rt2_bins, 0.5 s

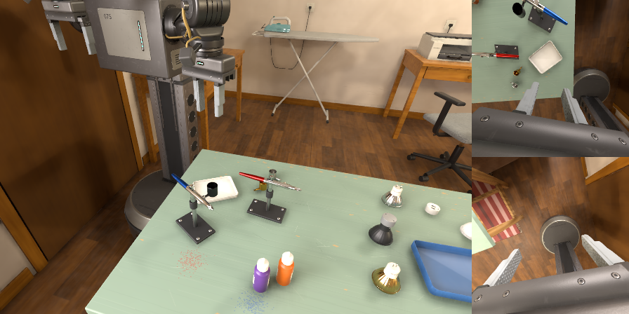R 383 49 1126, 0 0 -100, 0 -100 0, 110. L 453 526 1050, -1 0 -100, -18 -98 0, 42. Camera 955 801 1292, -77 -32 -55, -39 92 2

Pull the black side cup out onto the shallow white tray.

0 128 128 128 128 128 128 0 207 169 94 127 128 93 157
